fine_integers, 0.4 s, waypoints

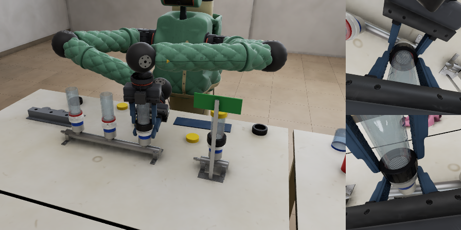R 901 133 88, 93 9 -36, 9 -100 0, 51. L 901 133 138, 0 0 -100, -23 97 0, 55. Base. Camera 1671 494 612, -83 -28 -48, -33 95 1
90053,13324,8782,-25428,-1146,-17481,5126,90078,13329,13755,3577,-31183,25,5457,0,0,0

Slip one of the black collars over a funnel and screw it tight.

90018,13353,8832,-25421,-1174,-17503,4047,90107,13335,13583,-7717,-30413,30,6956,-2,4,5
